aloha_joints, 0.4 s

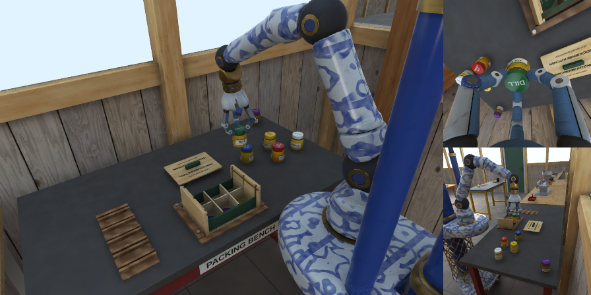R joints -14 21 -6 98 -7 62 -22, 509 39 183, 0 -15 -99, 83 55 -8, 38, tips 0 -27 146, 23 14 146, -23 14 146. Torso joints 544. Base. Camera -235 567 660, 73 -45 -52, -54 -84 -5
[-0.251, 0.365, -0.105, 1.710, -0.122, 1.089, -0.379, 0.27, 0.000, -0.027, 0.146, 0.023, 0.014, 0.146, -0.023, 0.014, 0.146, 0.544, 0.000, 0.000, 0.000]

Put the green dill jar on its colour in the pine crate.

[-0.413, 0.247, -0.042, 1.878, -0.138, 1.077, -0.147, 0.16, 0.000, -0.014, 0.141, 0.007, 0.002, 0.138, -0.009, 0.004, 0.139, 0.544, 0.000, 0.000, 0.000]
